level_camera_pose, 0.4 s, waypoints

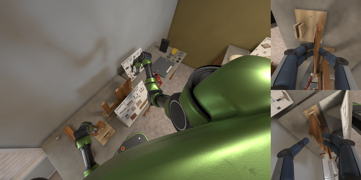R -14 713 636, -27 95 -18, 52 -1 -85, 36, tips 0 -27 146, 12 26 146, -12 26 146. L -349 866 138, 18 98 12, -79 7 61, 6, tips 0 12 144, 12 -11 146, -12 -11 146. Base. Camera 1047, 0 86 52, 100 0 0
R496678409473595482552499415036t500500500i500500500m500500500 L413717285518598512421507561006t500500500i500500500m500500500 B500500500

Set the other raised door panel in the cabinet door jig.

R497678409473595481553498415035t500501500 L412702287518598513421506561000t500469481i500524488m500523488
